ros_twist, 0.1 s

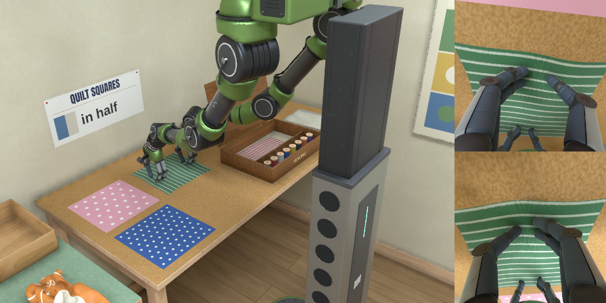R 683 -97 18, -1 0 -100, -100 0 1, 19, tips 0 -23 146, 12 13 147, -12 14 147. L 686 73 18, -1 0 -100, 100 0 -1, 32, tips 0 36 146, 12 -12 147, -12 -15 147. Base. Camera -569 1041 965, 58 -66 -48, -76 -65 -4

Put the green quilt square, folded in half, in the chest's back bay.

right_twist: {linear: {x: -0.016, y: -0.001, z: 0.000}, angular: {x: 0.00, y: 0.00, z: 0.00}}
right_gripper: {position: 0.008}
right_thumb: {thumb_x: 0.000, thumb_y: 0.000, thumb_z: 0.000}
right_index: {index_x: 0.000, index_y: -0.016, index_z: 0.001}
right_middle: {middle_x: 0.000, middle_y: -0.019, middle_z: 0.000}
left_twist: {linear: {x: -0.011, y: 0.000, z: 0.002}, angular: {x: 0.00, y: 0.00, z: 0.00}}
left_gripper: {position: 0.016}
left_thumb: {thumb_x: 0.000, thumb_y: 0.000, thumb_z: 0.000}
left_index: {index_x: 0.000, index_y: 0.016, index_z: 0.001}
left_middle: {middle_x: 0.000, middle_y: 0.014, middle_z: 0.000}
cmd_vel: {linear: {x: 0.000, y: 0.000}, angular: {z: 0.00}}
